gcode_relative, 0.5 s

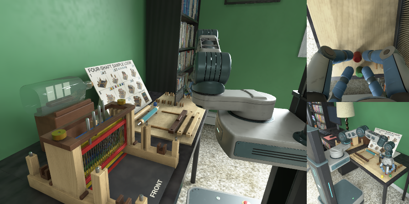R 264 -494 51, -1 0 -100, 52 -86 0, 33, tips 0 -26 157, 26 0 158, 0 26 158, -26 0 157. Base. Camera 268 679 388, 23 -92 -33, -97 -25 2

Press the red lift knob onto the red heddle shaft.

G91 G1 X-1.7 Y0.9 Z-21.2 A0.0 B0.0 C0.0 S10.7
M100 (thumb) 0.0 11.5 0.0
M100 (index) -10.9 0.0 0.0
M100 (middle) 0.0 -10.9 0.0
M100 (ring) 11.2 0.0 0.0
